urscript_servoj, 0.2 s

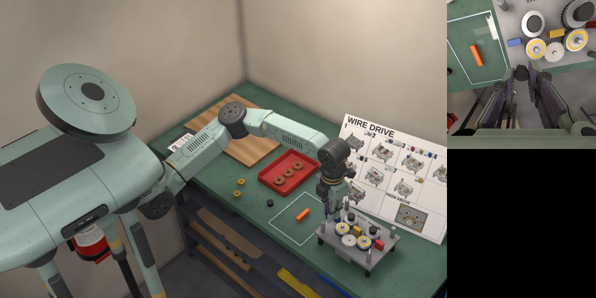R joints -2 109 86 86 71 96 -78, 626 -377 150, -1 1 -100, -14 -99 0, 22. Torso joints 615. Camera -168 -1031 1335, 42 62 -66, 77 -63 -10
servoj([-0.0316, 1.8960, 1.4968, 1.4988, 1.2426, 1.6692, -1.3566])
rq_move(207)
set_torso([0.615])

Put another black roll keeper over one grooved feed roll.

servoj([0.1353, 1.8913, 1.5443, 1.2790, 1.2711, 1.6840, -1.2970])
rq_move(226)
